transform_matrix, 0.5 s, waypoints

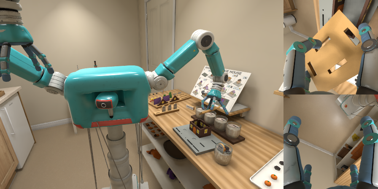R 371 -195 532, 0 0 -100, 0 100 0, 126, tips 0 -73 123, 72 0 123, 0 72 123, -72 0 123. L 75 586 190, 35 -45 -82, -80 31 -51, 126, tips 0 69 125, 31 0 123, 0 -72 122, -98 0 107. Base. Camera 840 103 598, -94 9 -33, 11 99 -5
right matrix: -1.000 0.000 0.001 0.371 0.000 1.000 -0.001 -0.195 -0.001 -0.001 -1.000 0.532; gripper: 0.126; thumb: 0.000 -0.073 0.123; index: 0.072 0.000 0.123; middle: 0.000 0.072 0.123; ring: -0.072 0.000 0.123
left matrix: -0.485 -0.802 0.349 0.075 -0.838 0.312 -0.447 0.586 0.250 -0.510 -0.823 0.190; gripper: 0.126; thumb: 0.000 0.069 0.125; index: 0.031 0.000 0.123; middle: 0.000 -0.072 0.122; ring: -0.098 0.000 0.107
base: 0.000 0.000 0.000

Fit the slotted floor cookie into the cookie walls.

right matrix: -1.000 0.000 -0.001 0.371 0.000 1.000 -0.001 -0.195 0.001 -0.001 -1.000 0.532
left matrix: -0.056 -0.983 0.176 0.057 -0.814 -0.057 -0.578 0.565 0.578 -0.175 -0.797 0.179; gripper: 0.113; thumb: 0.000 0.066 0.126; middle: 0.000 -0.067 0.123; ring: -0.098 0.000 0.106
